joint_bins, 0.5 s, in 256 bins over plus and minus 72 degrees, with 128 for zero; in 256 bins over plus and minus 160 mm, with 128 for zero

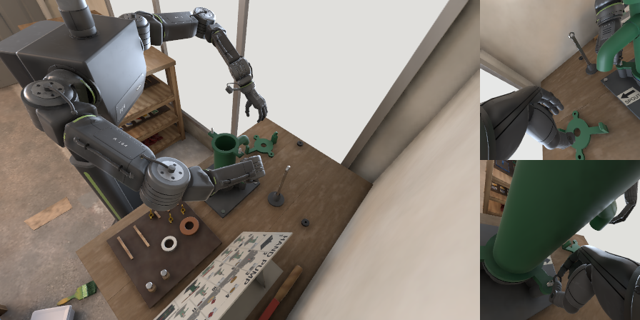R joints 74 24 -105 70 121 -45 -69, 524 -34 95, 0 0 -100, -10 99 0, 4, tips 14 26 91, 15 47 92, 6 38 54, -8 35 48, -18 35 44. L joints 80 60 -96 112 56 -47 39, 523 200 202, 0 0 -100, -90 43 0, 41, tips 13 -12 104, 18 -66 105, 4 -66 105, -11 -67 102, -23 -69 92. Torso joints 801. Base. Camera 527 -575 839, -3 64 -77, 99 14 7

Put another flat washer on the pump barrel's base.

128 128 127 128 129 129 127 1 128 128 128 128 128 128 128 128 128 128 128 128 128 128 128 128 128 128 128 128 128 128 132 128 128 128 128 128 128 128 128 128 128 128 128 128 128 128 128 128 128 128
